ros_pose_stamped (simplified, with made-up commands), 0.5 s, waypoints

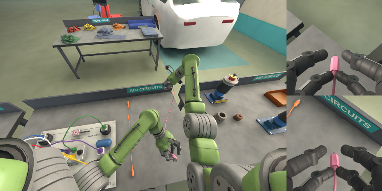R 637 -145 281, 26 30 -92, 77 -64 1, 19, tips 19 -18 147, 18 17 147, -18 9 146, -18 -8 145. L 214 -151 208, -42 -53 -74, -78 63 -1, 19, tips 18 18 147, 18 -17 146, -18 -8 146, -18 11 147. Base. Camera 109 2 816, 63 2 -78, 3 -100 0
right_pose: {position: {x: 0.6371, y: -0.1452, z: 0.2811}, orientation: {x: -0.887, y: -0.415, z: -0.186, w: 0.082}}
right_gripper: {position: 0.0193}
right_thumb: {thumb_x: 0.0185, thumb_y: -0.0179, thumb_z: 0.1466}
right_index: {index_x: 0.0184, index_y: 0.0174, index_z: 0.1470}
right_middle: {middle_x: -0.0184, middle_y: 0.0091, middle_z: 0.1459}
right_ring: {ring_x: -0.0184, ring_y: -0.0077, ring_z: 0.1451}
left_pose: {position: {x: 0.2142, y: -0.1508, z: 0.2083}, orientation: {x: 0.401, y: -0.843, z: 0.159, w: 0.322}}
left_gripper: {position: 0.0191}
left_thumb: {thumb_x: 0.0184, thumb_y: 0.0178, thumb_z: 0.1468}
left_index: {index_x: 0.0184, index_y: -0.0173, index_z: 0.1463}
left_middle: {middle_x: -0.0184, middle_y: -0.0083, middle_z: 0.1460}
left_ring: {ring_x: -0.0184, ring_y: 0.0106, ring_z: 0.1470}
base: {forward: 0.0000, left: 0.0000, turn_left: 0.000}

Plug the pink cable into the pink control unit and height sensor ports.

right_pose: {position: {x: 0.6202, y: -0.1623, z: 0.3463}, orientation: {x: -0.890, y: -0.423, z: -0.157, w: 0.071}}
right_gripper: {position: 0.0195}
right_thumb: {thumb_x: 0.0185, thumb_y: -0.0182, thumb_z: 0.1466}
right_index: {index_x: 0.0184, index_y: 0.0178, index_z: 0.1469}
right_middle: {middle_x: -0.0184, middle_y: -0.0132, middle_z: 0.1338}
right_ring: {ring_x: -0.0184, ring_y: 0.0137, ring_z: 0.1332}
left_pose: {position: {x: 0.2113, y: -0.1411, z: 0.2616}, orientation: {x: 0.484, y: -0.823, z: 0.154, w: 0.255}}
left_gripper: {position: 0.0186}
left_thumb: {thumb_x: 0.0184, thumb_y: 0.0177, thumb_z: 0.1461}
left_index: {index_x: 0.0184, index_y: -0.0173, index_z: 0.1465}
left_middle: {middle_x: -0.0174, middle_y: 0.0018, middle_z: 0.1417}
left_ring: {ring_x: -0.0204, ring_y: -0.0003, ring_z: 0.1420}
base: {forward: 0.0000, left: 0.0001, turn_left: 0.000}
